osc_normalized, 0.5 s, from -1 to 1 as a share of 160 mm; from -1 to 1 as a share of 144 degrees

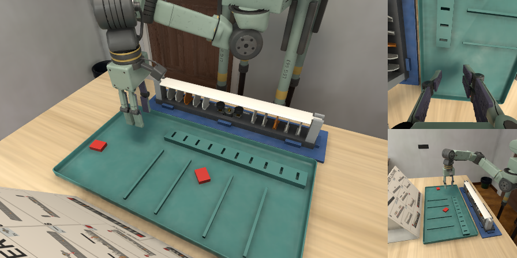R 687 -73 93, -1 1 -100, 98 22 -1, 46. Base. Camera 1009 312 468, -61 -42 -67, -55 83 -2

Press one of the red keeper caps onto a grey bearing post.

[0.512, -0.456, -0.263, 0.000, 0.002, 0.020, 0.29, 0.000, 0.000, 0.000]
